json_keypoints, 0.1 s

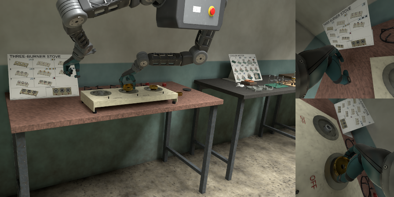R 419 50 108, 16 -24 -96, 86 51 1, 66, tips 15 7 125, 23 88 125, 5 88 125, -10 43 55. L 485 398 177, 0 -1 -100, -92 -39 0, 18, tips 17 -24 106, 17 -71 107, 6 -43 74, -10 -40 66. Base. Camera -907 965 490, 74 -61 -27, -62 -78 6
{"right": {"points": [399.9, 79.5, 222.6, 382.1, 28.2, 107.3, 455.8, 72.3, 108.2], "thumb": [15.2, 6.9, 124.5], "index": [23.3, 87.8, 125.4], "middle": [5.5, 87.7, 125.2], "ring": [-10.0, 43.0, 55.4]}, "left": {"points": [484.0, 398.9, 296.9, 466.9, 390.5, 176.9, 502.3, 405.3, 177.0], "thumb": [16.7, -23.6, 106.3], "index": [17.2, -70.7, 107.1], "middle": [6.0, -43.4, 74.2], "ring": [-9.8, -40.2, 65.8]}, "base": [0.0, 0.0, 0.000]}

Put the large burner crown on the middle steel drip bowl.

{"right": {"points": [402.6, 75.1, 220.2, 390.8, 28.0, 104.8, 451.8, 64.6, 105.6], "thumb": [17.1, 43.4, 117.6], "index": [21.4, 68.5, 124.2], "middle": [5.7, 68.0, 121.2], "ring": [-10.0, 42.6, 55.7]}, "left": {"points": [484.2, 398.7, 297.0, 467.0, 390.2, 176.9, 502.6, 405.1, 177.0], "thumb": [16.7, -23.5, 106.3], "index": [17.2, -70.8, 107.2], "middle": [6.2, -43.2, 73.5], "ring": [-9.8, -40.2, 65.9]}, "base": [-0.2, 0.1, 0.000]}
